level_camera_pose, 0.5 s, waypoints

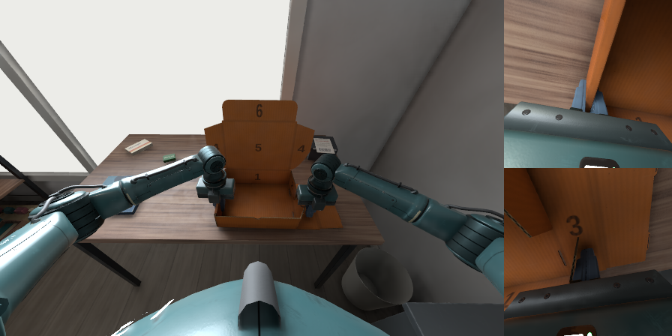R 198 525 352, 0 100 0, 100 0 -3, 0. L -111 513 367, -1 100 -2, 100 1 -4, 9. Base. Camera 547, 0 67 74, 100 0 0
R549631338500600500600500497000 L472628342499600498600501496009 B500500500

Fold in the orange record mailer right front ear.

R528631343500600500600500497005 L472630342498600498600502495000
